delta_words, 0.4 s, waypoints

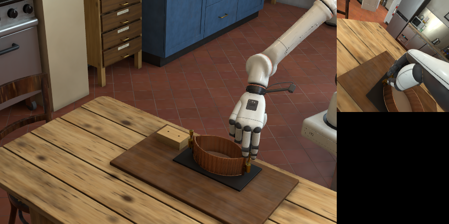R 302 928 1340, -2 100 -6, -34 -7 -94, 3, tips 21 53 176, 33 76 178, 9 78 177, -14 61 79, -31 59 72. Base. Camera 1055, 1 50 86, 100 -3 0

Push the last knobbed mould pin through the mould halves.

R left 1 down 11 tipaway 0 close 3t499512497i499494498m499495498r500500499l501500500
